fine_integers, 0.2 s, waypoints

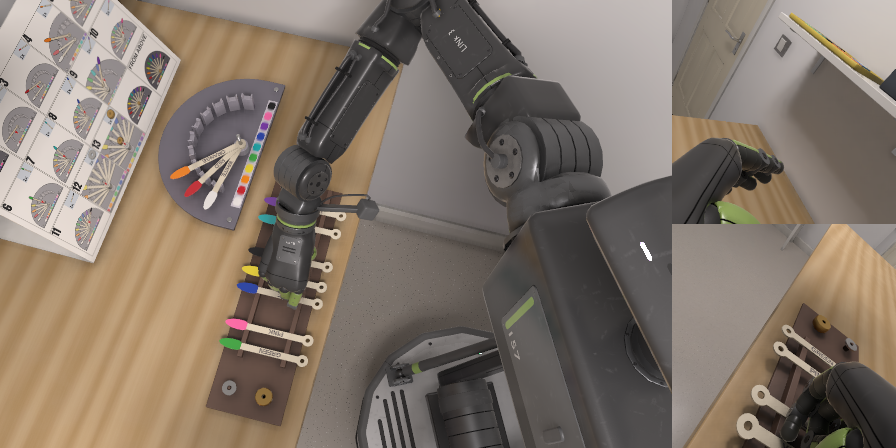R 322 -255 12, -1 1 -100, 44 90 0, 0, tips 17 36 106, 19 57 107, 6 43 72, -10 40 64, -21 40 57. L 492 130 412, 70 -62 -35, -65 -76 3, 96, tips 15 12 123, 21 -106 124, 4 -106 125, -13 -107 122, -28 -104 102. Base. Camera 309 59 1035, -6 -37 -93, -98 18 -1
32201,-25460,1187,-7074,-30530,-68,0,1734,3550,10575,1877,5663,10653,647,4329,7193,-985,4025,6377,-2125,3964,5725,49171,13021,41169,21478,-7657,14753,9600,1503,1196,12309,2112,-10564,12424,399,-10618,12530,-1256,-10691,12153,-2815,-10436,10223,0,0,0

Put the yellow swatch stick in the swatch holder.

32074,-25582,1731,-7067,-30514,-8,0,1838,4251,10283,1986,4964,10466,647,4328,6901,-985,4025,6086,-2105,3955,5613,49159,13011,41180,21484,-7660,14748,9600,1502,1195,12310,2112,-10563,12425,399,-10616,12531,-1257,-10693,12153,-2815,-10435,10223,-1,2,1
